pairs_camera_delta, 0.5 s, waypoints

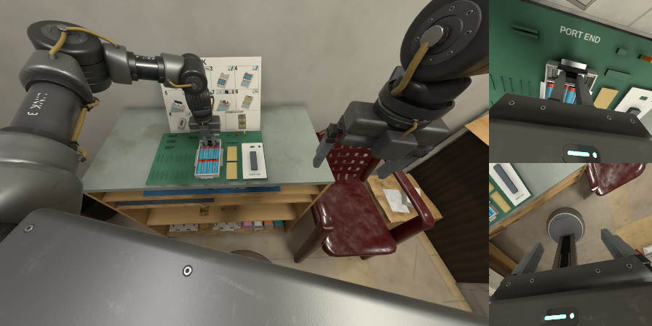R 203 6 314, 0 58 81, 98 17 -12, 110. L -147 -90 692, 0 58 82, 100 -4 3, 20. Base. Camera 1430, 0 -58 -81

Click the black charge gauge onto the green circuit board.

R: position x=-1 y=-1 z=+0 | L: position x=+0 y=+5 z=+7 rotation rx=-0.5 ry=+0.3 rz=+0.4 grip=-8 | base forward=+0 left=+0 turn_left=+0.0
